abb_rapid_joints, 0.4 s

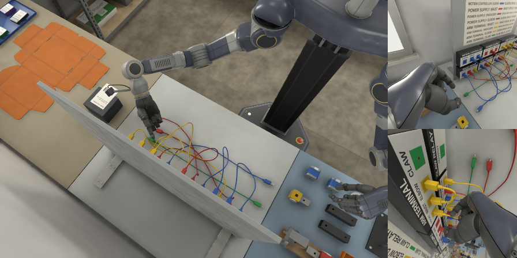R joints 66 53 -39 66 84 -96 109, 549 -394 204, 59 81 -1, 0 -1 -100, 14, tips 15 27 125, 15 69 125, 7 43 73, -10 40 66, -21 39 60. L joints 61 39 -30 113 80 -100 13, 422 221 273, -2 -62 -79, -95 25 -17, 12, tips 15 -27 125, 15 -66 125, 6 -43 74, -10 -40 66, -22 -39 59. Torso joints 530. Base. Camera 736 -63 1056, -31 -23 -92, -54 84 -3
T_ROB_R: MoveAbsJ [65.8,53.0,-38.6,66.0,84.1,-95.5,109.4], vmax, fine, tool0;
T_ROB_R: g_MoveTo 13.8;
T_ROB_R: Set_thumb [14.9,27.3,124.6];
T_ROB_R: Set_index [15.1,68.7,125.4];
T_ROB_R: Set_middle [6.6,43.3,73.5];
T_ROB_R: Set_ring [-9.7,40.4,66.0];
T_ROB_R: Set_little [-21.4,39.2,59.9];
T_ROB_L: MoveAbsJ [61.1,39.3,-29.8,112.6,80.3,-99.6,12.7], vmax, fine, tool0;
T_ROB_L: g_MoveTo 12.2;
T_ROB_L: Set_thumb [15.0,-27.4,124.6];
T_ROB_L: Set_index [15.2,-65.9,125.3];
T_ROB_L: Set_middle [6.5,-43.4,73.9];
T_ROB_L: Set_ring [-9.6,-40.1,65.8];
T_ROB_L: Set_little [-21.5,-39.2,59.5];
Set_torso [529.7];
Set_base [0.0,0.0,0.0];

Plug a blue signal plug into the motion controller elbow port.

T_ROB_R: MoveAbsJ [69.8,49.3,-38.9,76.6,83.3,-98.7,104.6], vmax, fine, tool0;
T_ROB_R: g_MoveTo 12.2;
T_ROB_R: Set_thumb [15.5,27.0,124.2];
T_ROB_R: Set_index [15.1,65.7,125.5];
T_ROB_R: Set_middle [6.6,43.4,73.9];
T_ROB_R: Set_ring [-9.7,40.4,66.3];
T_ROB_R: Set_little [-21.3,38.6,59.8];
T_ROB_L: MoveAbsJ [60.9,39.4,-29.8,112.5,80.1,-99.5,12.7], vmax, fine, tool0;
T_ROB_L: g_MoveTo 12.1;
T_ROB_L: Set_thumb [14.9,-27.5,124.6];
T_ROB_L: Set_index [15.0,-65.7,125.3];
T_ROB_L: Set_middle [6.4,-43.5,74.0];
T_ROB_L: Set_ring [-9.6,-40.2,65.7];
T_ROB_L: Set_little [-21.2,-38.8,59.1];
